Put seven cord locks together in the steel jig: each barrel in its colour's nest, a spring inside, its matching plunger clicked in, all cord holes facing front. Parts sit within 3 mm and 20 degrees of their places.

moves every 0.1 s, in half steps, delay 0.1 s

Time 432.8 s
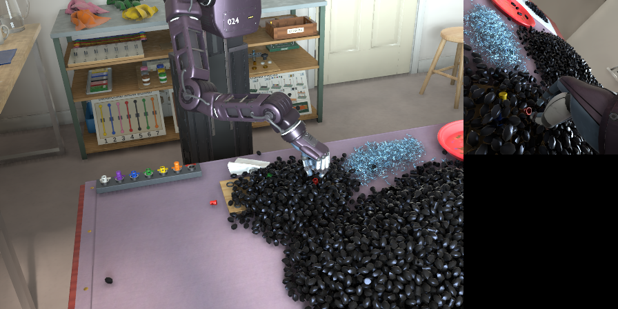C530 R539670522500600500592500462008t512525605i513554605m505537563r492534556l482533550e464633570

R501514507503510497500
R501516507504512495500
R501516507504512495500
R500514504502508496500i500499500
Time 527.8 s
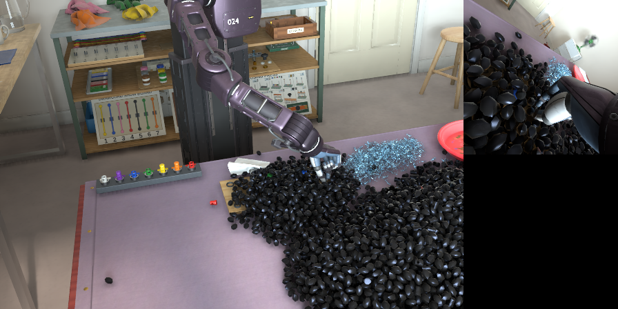C530 R547679530517597485565500576002t512530605i514551605m506537559r492534553l482533547e478608552

hold
hold
Rr500500499
Rt501500500i500499500m500500501r499500500l500500501
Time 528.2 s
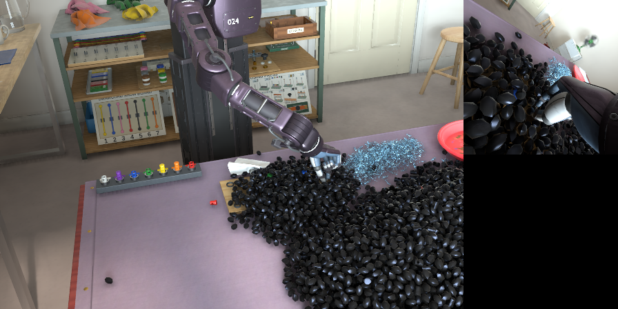C530 R547679530517597485565500576002t512530605i514551605m506537559r492534553l482533547e478608552

Rt500496500i499503500m500500502r500500502
Rt500494500i499505500r500500502
Rt500494500m500500502r500500502l500500501
Rt500495500i499504500l500500501
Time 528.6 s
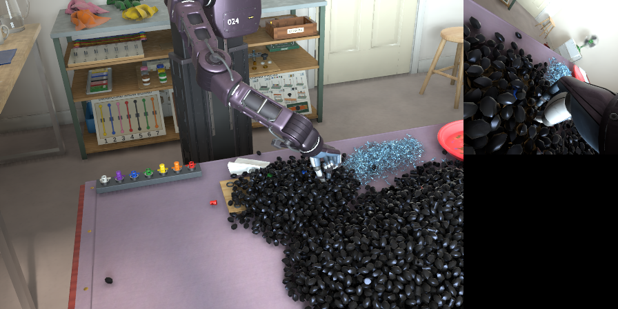C530 R547679530517597485565500576007t512526605i513553605m506537561r492534554l482533548e478608552

R501498503l500500501
Rt501497500l500500501
Rt501494499i500503500
R500498500i500502500
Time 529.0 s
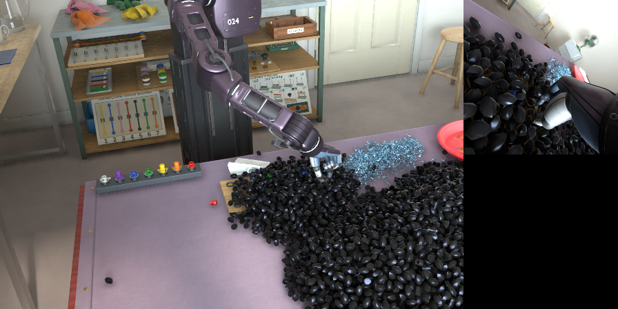C530 R547679530517597485565500576012t513523604i512556605m506537562r492534555l482533550e478608552

Rt500493500i500504500
R503498497t500494500
R505498498t499492500i500505500
R505498498t499493500
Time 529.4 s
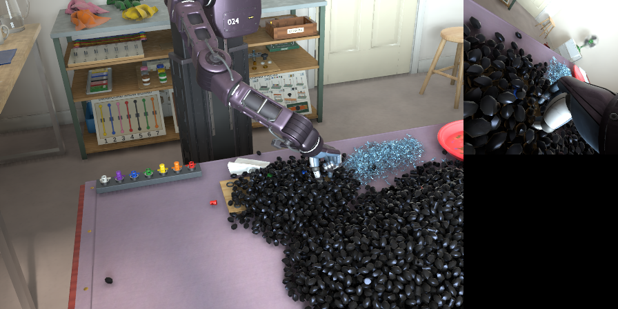C530 R547679529517597485565500576019t514517604i512560605m506537562r492534555l482533550e479608552

R500498500t499491500i500505500
R493498506t498492500i500504500
R489500511t498490500i500507500
Ri500505500
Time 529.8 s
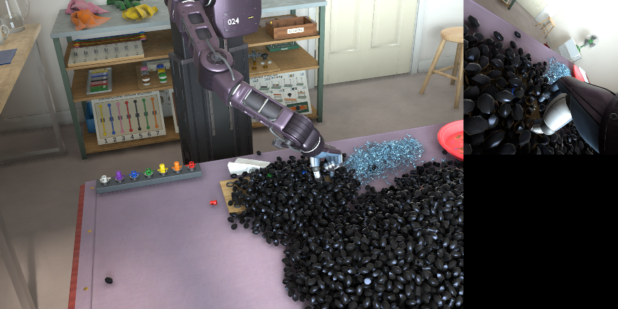C530 R546679530517597485565500576029t513510604i513565605m506537562r492534555l482533550e477608551

hold
hold
R504498502t500497500i500504500
R508498497
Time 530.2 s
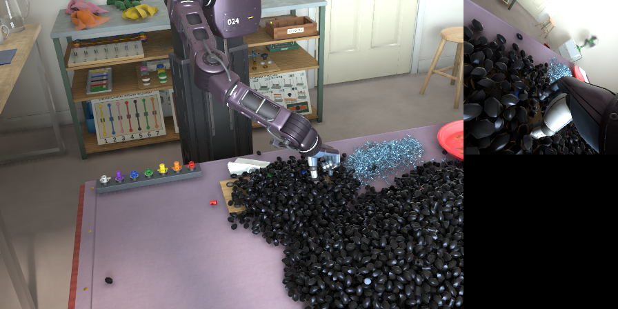C530 R546679530517597485565500576036t512504604i512569605m506537562r492534555l482533550e476608551

R511498494t500496500i500506500
Rt500497501i500504500
Rt499495500i500506500
R493500506t499497500
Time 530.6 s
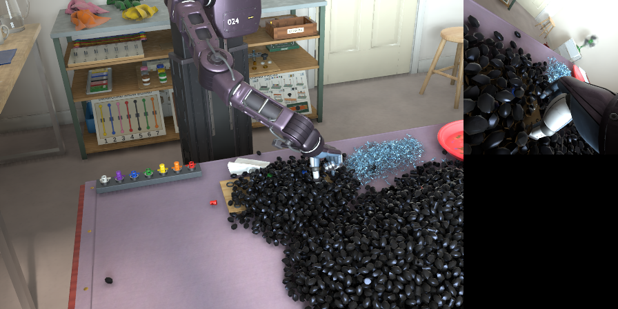C530 R547679529517598485565500576042t513501604i513574605m506537562r492534555l482533550e479608552

R489500511t499495500i500507500
Rt499496500
Rt500499500i500501500
R504498502t500502500i500498500
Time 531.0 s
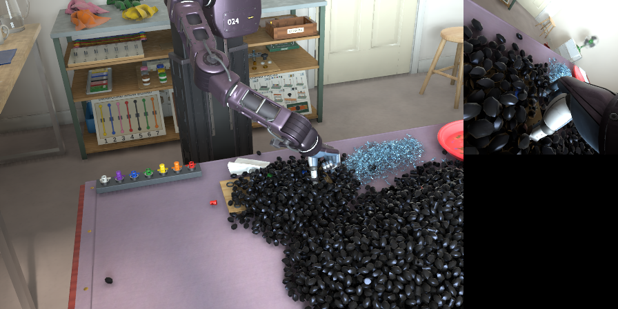C530 R546679530517597485565500576051t512496604i512582605m506537562r492534555l482533550e476608551

R507496499t501503500i500497500
R505484498
R503472499
R502462501t500501500
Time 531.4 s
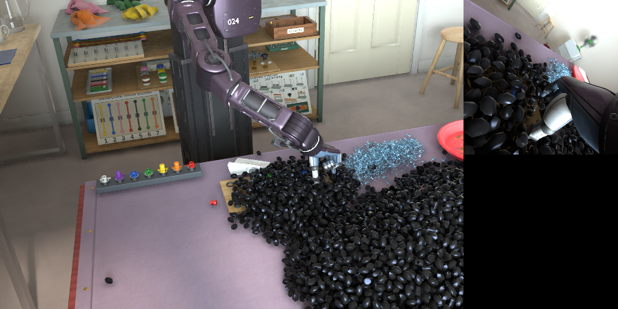C530 R547677530517597485565500576046t513499604i512578605m506537562r492534555l482533550e476607550

R503456499502500501500
R503452497
R505456498
R504474502
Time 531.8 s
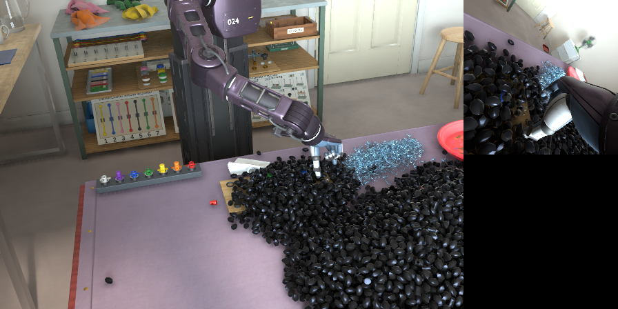C530 R547668529516598486565500576045t513500604i512578605m506537562r492534555l482533550e474603548

hold
hold
hold
Ri500501500
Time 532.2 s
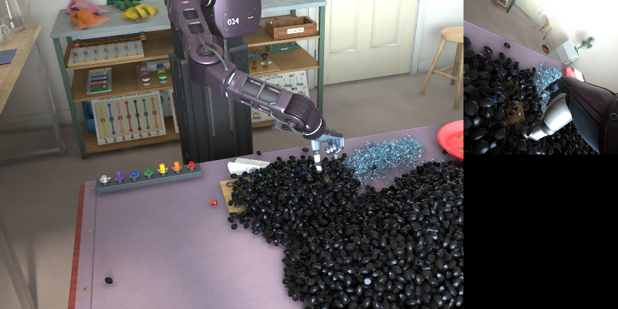C530 R547666529516598486565500576045t513500604i512578605m506537562r492534555l482533550e473602547

Rt500497500i500504500
Rt500493500i500508500
Rt500491499i500509499
Rt500493499
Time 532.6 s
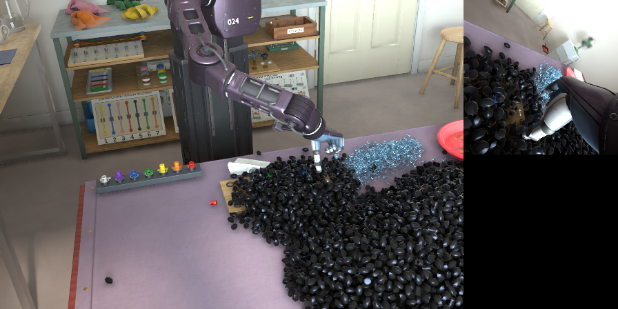C530 R547666529516598486565500576053t512495605i512584605m506537562r492534555l482533550e473602547

hold
hold
hold
hold
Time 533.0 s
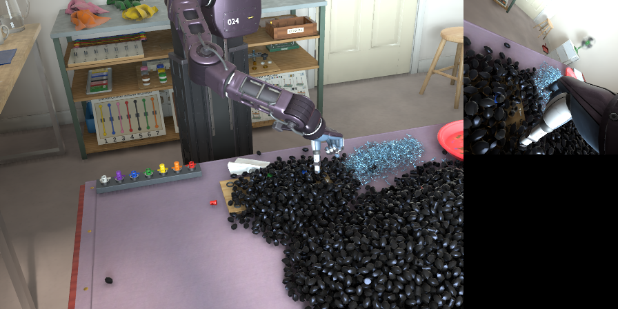C530 R547666529516598486565500576060t512490603i512587604m506537562r492534555l482533550e473602547

hold
R499498502
hold
hold
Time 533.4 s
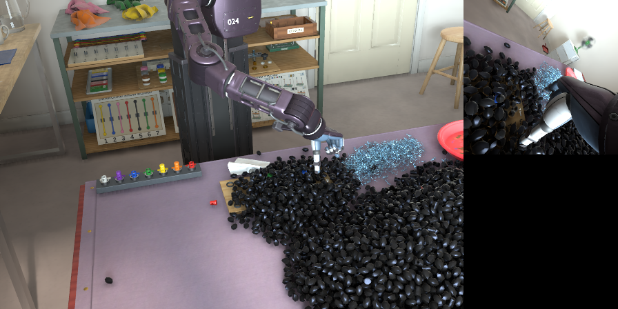C530 R547666529516598486565500576060t512490603i512587604m506537562r492534555l482533550e473602547

hold
hold
hold
hold
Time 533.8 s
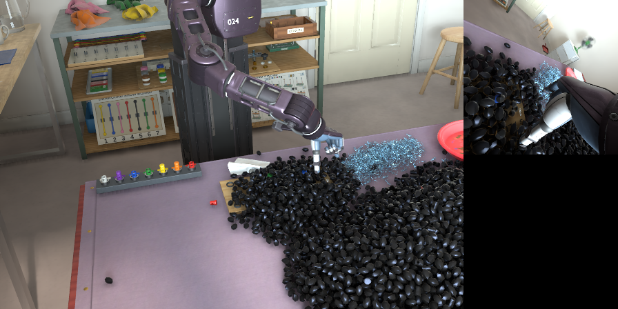C530 R547666529516598486565500576060t512490603i512587604m506537562r492534555l482533550e473602547

hold
hold
hold
hold
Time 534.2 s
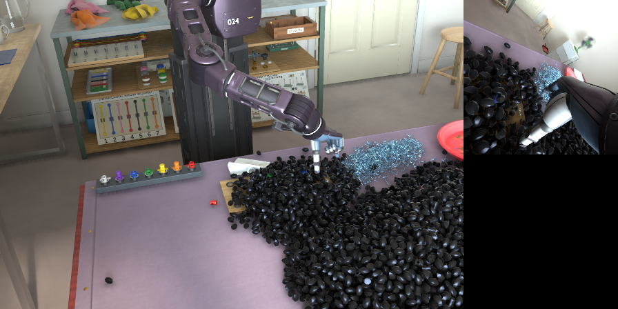C530 R547666529516598486565500576060t512490603i512587604m506537562r492534555l482533550e473602547

hold
hold
hold
hold
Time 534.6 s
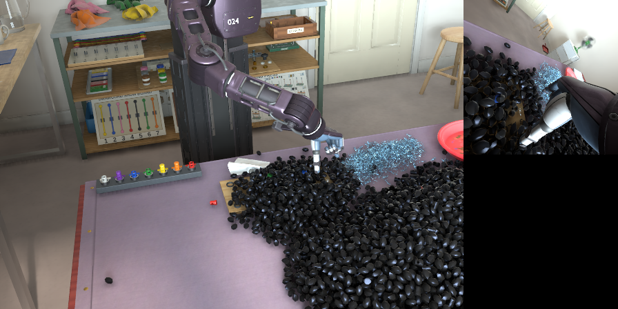C530 R547666529516598486565500576060t512490603i512587604m506537562r492534555l482533550e473602547

hold
hold
hold
hold
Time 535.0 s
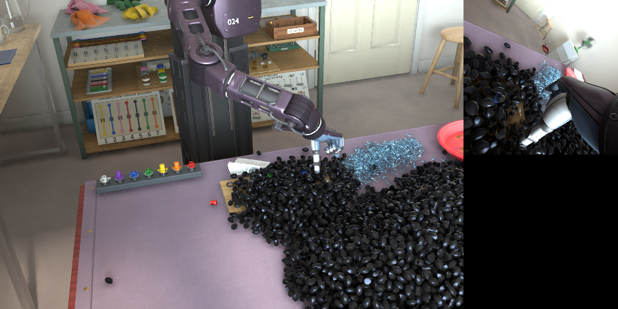C530 R547666529516598486565500576060t512490603i512587604m506537562r492534555l482533550e473602547

hold
hold
hold
hold
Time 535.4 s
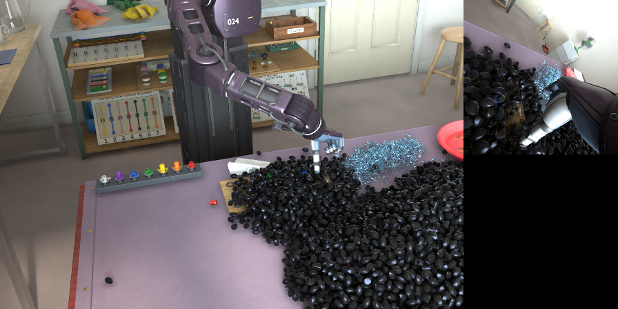C530 R547666529516598486565500576060t512490603i512587604m506537562r492534555l482533550e473602547

hold
hold
hold
hold
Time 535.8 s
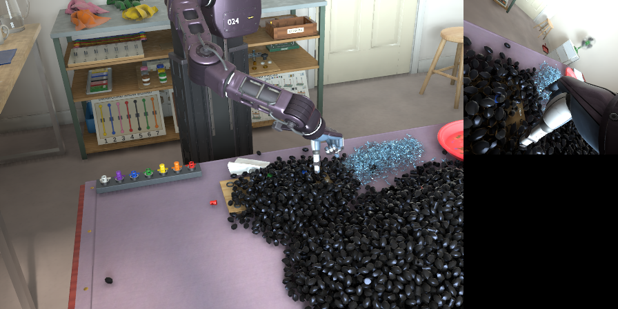C530 R547666529516598486565500576060t512490603i512587604m506537562r492534555l482533550e473602547

hold
hold
hold
hold
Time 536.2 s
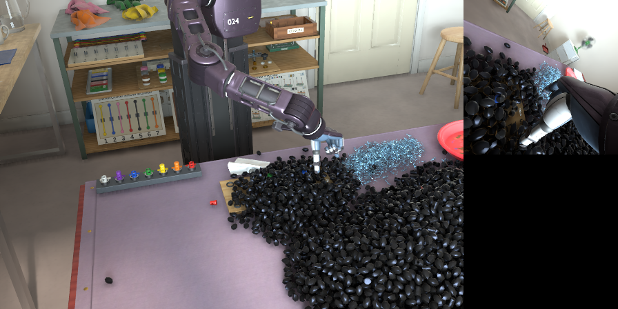C530 R547666529516598486565500576060t512490603i512587604m506537562r492534555l482533550e473602547

hold
hold
hold
hold
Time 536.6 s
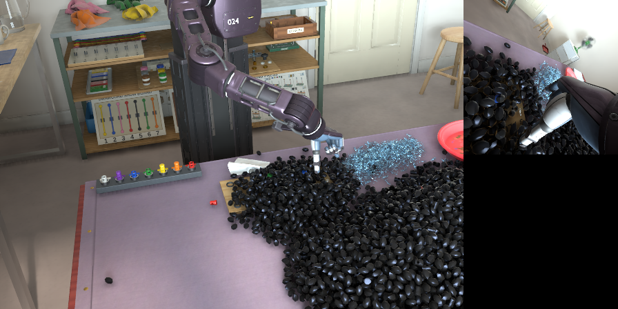C530 R547666529516598486565500576060t512490603i512587604m506537562r492534555l482533550e473602547

hold
hold
hold
hold
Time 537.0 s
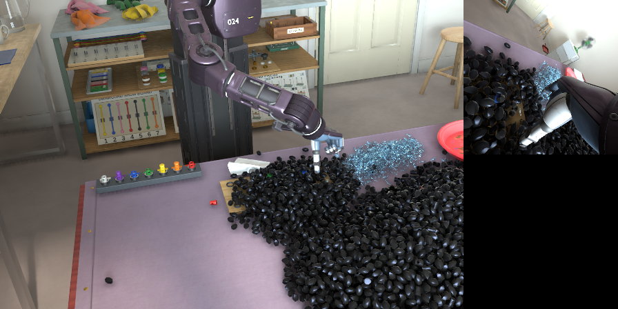C530 R547666529516598486565500576060t512490603i512587604m506537562r492534555l482533550e473602547

hold
hold
hold
hold
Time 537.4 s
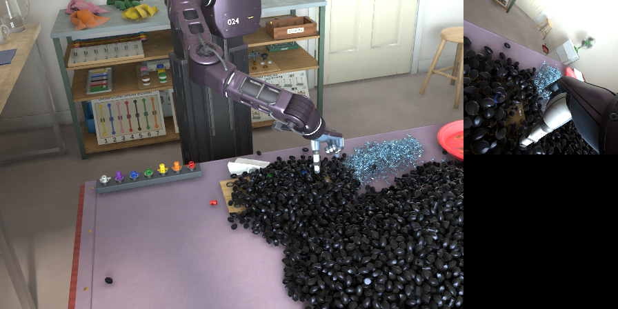C530 R547666529516598486565500576060t512490603i512587604m506537562r492534555l482533550e473602547

R503500499505512504500t500505501i500495501
R503502497510526507500t500509499i500489495e503494499
R504502495514532508500t500513494i500488491
R502502494512532507500t500513488i500491488
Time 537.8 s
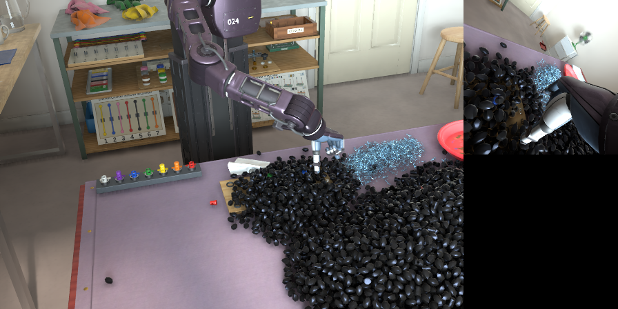C530 R547667528512599489573499568048t513497604i512577605m506537562r492534555l482533550e474602547

R504502495513532505500t500511488i500492489
R503504497513532505500t501511492i501490494
R504502495512532507500t501511496i501490497
R504502495512532507500t501510499i501488500
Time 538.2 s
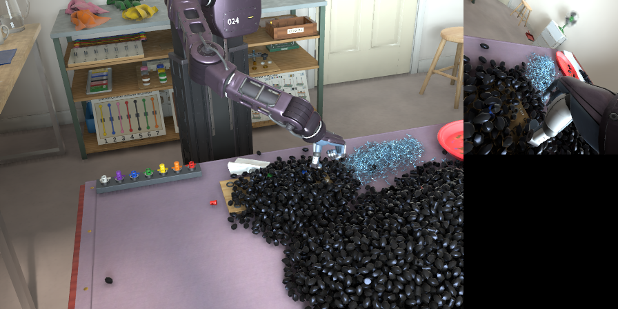C530 R548668527506600497586496550027t513512591i513565592m506537562r492534555l482533550e474602547

R504502495512532507500t501511499i501490500
R502504494512532507500i501495500
R502504494513532505500i501496500
R502502494513532505500t500500501
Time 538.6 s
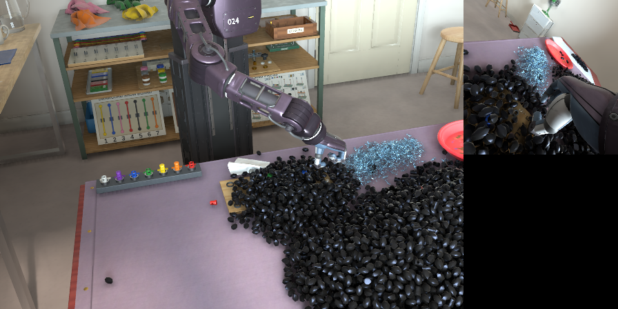C530 R548668526501600505596498529010t514524590i515555592m506537562r492534555l482533550e474602547

R502502494512532507500t499494500i500497499m500500499r500500499l501500499
R502502494510530507500t500498500i500499500m499500500r500500501l501500500e502490494
R503502499507520503500t500500499i500499499r500499500
Rt500503500m500500499r500500499l500500499
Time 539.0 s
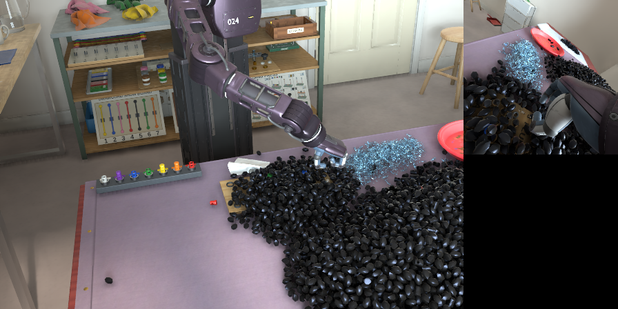C530 R549669525499599513600500508011t514521591i515552591m505537562r492534555l482533549e474601547

R499508502t500501500m500500501r500499500l500500501
R499516502i500499500m500500499r500500499l500500499
R501522503t501503500i500501501m500500501r500500501l500500501
R501522503t501502499i500499500m500500499r500501500
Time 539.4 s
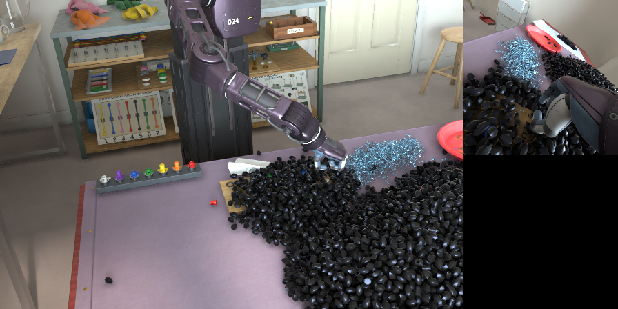C530 R548671525499599514600500506009t514523590i515552591m505537562r492533555l482533549e475603548

R501522503r500501499l500500499
R498520504t500501500i500501500m500500501r500500501l500500501
R500512504r500500501
Rl500500501
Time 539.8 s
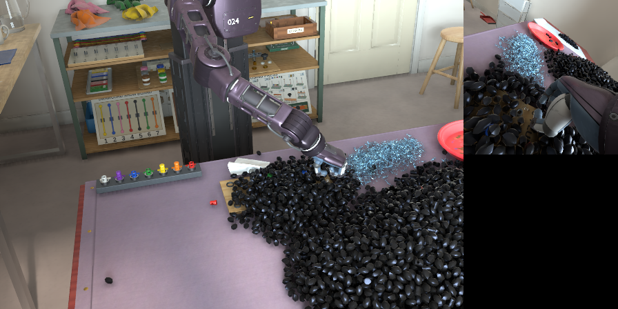C530 R548676525499599514600500506006t515525590i515552591m505537562r492534555l482533550e477605550

hold
hold
hold
hold
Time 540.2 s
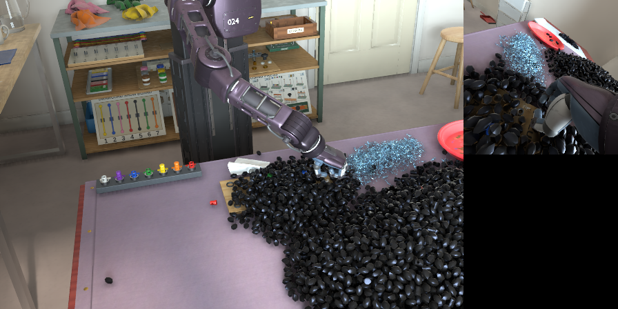C530 R549676525499599514600500506007t515526590i515553591m505537563r492534556l482533550e477606550

hold
hold
hold
hold
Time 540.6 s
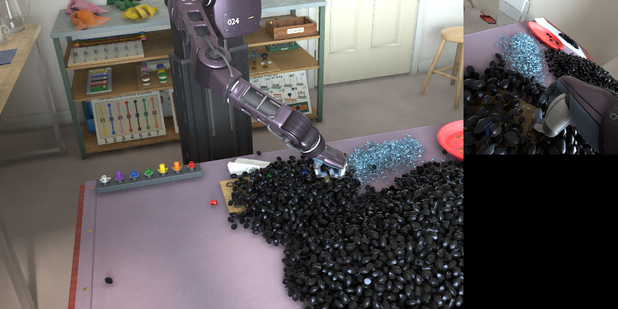C530 R549676525499599514600500506007t515526590i515553591m505537563r492534556l482533550e477605550

hold
hold
hold
hold
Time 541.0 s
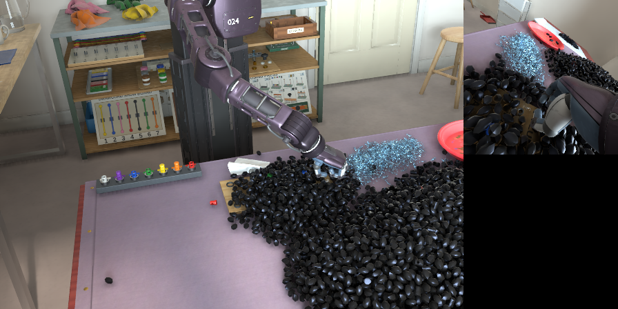C530 R548676525499599514600500506007t515526590i515553591m505537563r492534556l482533550e477605550

hold
hold
hold
hold
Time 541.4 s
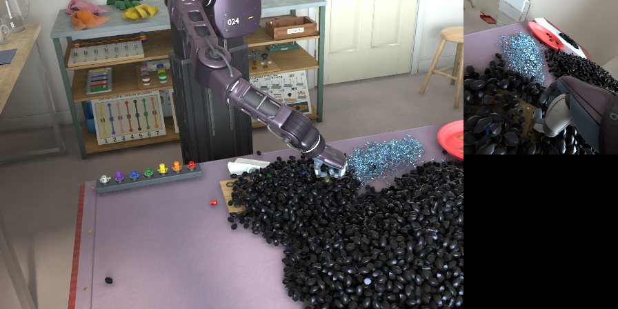C530 R548676525499599514600500506007t515526590i515553591m505537563r492534556l482533550e477605550

hold
hold
hold
hold
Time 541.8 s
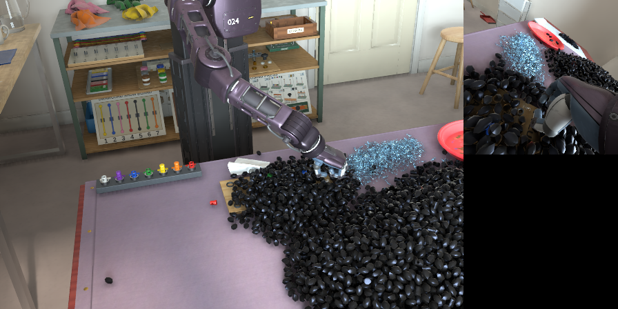C530 R549676525499599514600500506007t515526590i515553591m505537563r492534556l482533550e477605550

hold
hold
hold
hold
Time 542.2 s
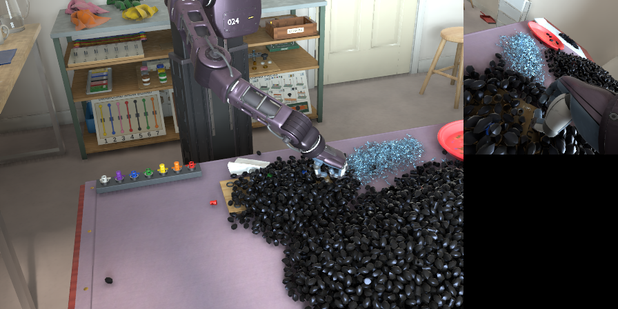C530 R549676525499599514600500506007t515526590i515553591m505537563r492534556l482533550e477605550

hold
R499508506502498501500
R500518511502496501500
R501522513502496501500
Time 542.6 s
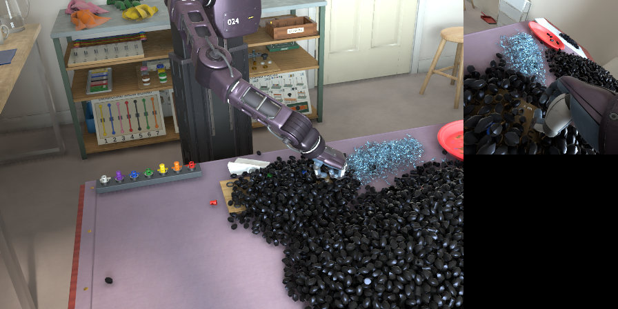C530 R548678526499599515600500507007t515526590i515553591m505537563r492534556l482533550e478607551

R502520512500496500500
R501516509
R499512506
R501508503
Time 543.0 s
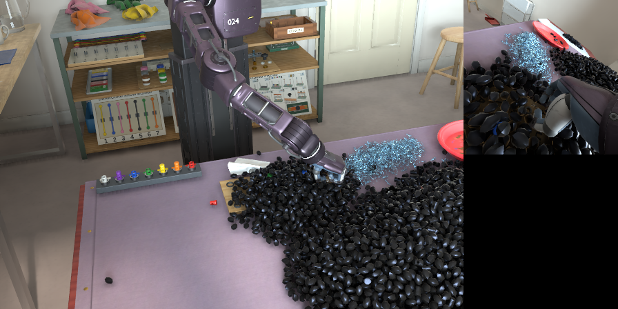C530 R548682527498599516600500509007t515526590i515553591m505537563r492534556l482533550e480609553

R501506503
R501508503
R499508502l501500500
hold
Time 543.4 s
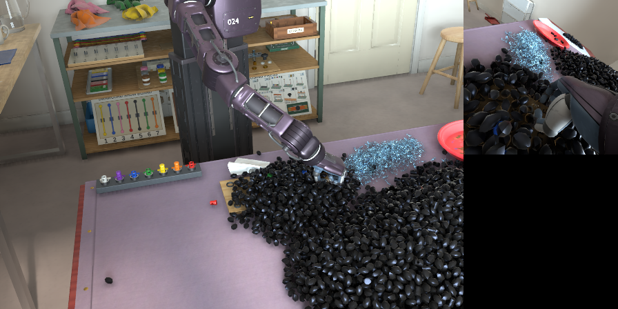C530 R549683527498599515600500509006t514526590i515553591m505537563r492534556l482533550e482610554

Ri499500500
hold
hold
Rr500499499
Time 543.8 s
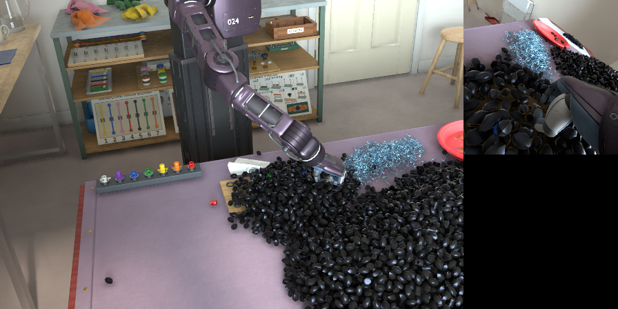C530 R549683527499599515600500509006t514526590i515553591m505537563r492534556l483533550e482610554

hold
Ri500500501
hold
Rr500501500
